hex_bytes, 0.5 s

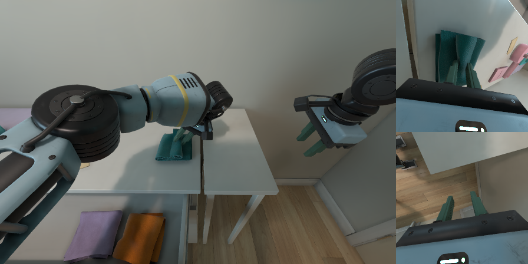R 301 297 276, -1 98 19, 1 -19 98, 40. L -66 376 374, -57 82 0, -82 -57 -1, 20. Base. Head 0 42. Camera 1243, 0 67 74, 100 0 0

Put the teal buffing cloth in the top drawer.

800800800800800800A397FF8C7803800800800819800800800800800
